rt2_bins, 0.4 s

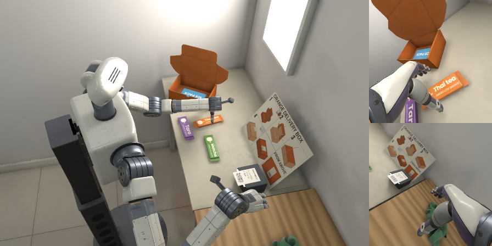R 397 -446 1087, 7 4 -100, 99 9 7, 96, tips 15 -12 123, 21 106 124, 4 106 125, -13 107 122, -28 104 102. L 638 217 848, 4 3 -100, -15 -99 -3, 96, tips 15 10 124, 21 -103 125, 4 -103 125, -13 -103 122, -27 -99 105. Base. Camera -39 -800 2113, 31 60 -74, 89 -45 0

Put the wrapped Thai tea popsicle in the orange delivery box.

0 128 128 128 128 128 128 0 128 128 128 128 128 128 128 128 128 128 128 128 128 128 128 133 126 108 128 128 126 64 128 117 128 128 138 128 128 139 128 128 139 128 129 142 133 128 128 128
